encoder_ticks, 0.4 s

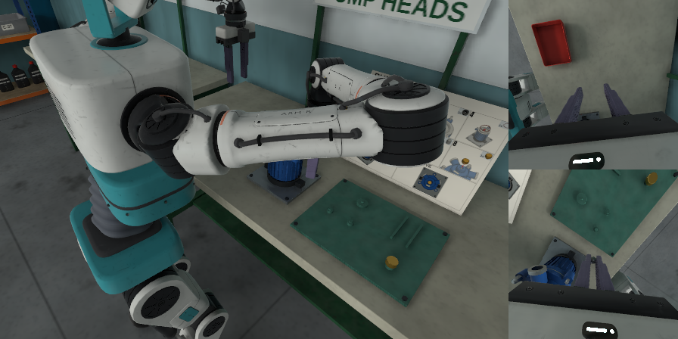R joints 113 53 -114 118 -80 79 -62, 400 -230 130, 0 0 -100, -84 -55 0, 12. L joints 119 40 -111 92 -69 88 -35, 488 216 219, 0 0 -100, 99 12 0, 52. Torso joints 373. Base. Camera -101 -614 625, 49 61 -63, 78 -62 1
3337,2653,750,3387,1136,2948,1338,12,3397,2505,789,3100,1266,3045,1646,52,373,0,0,2048

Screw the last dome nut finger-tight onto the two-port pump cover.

3346,2622,813,3365,1181,3001,946,0,3397,2505,789,3100,1266,3045,1646,52,373,0,0,2048
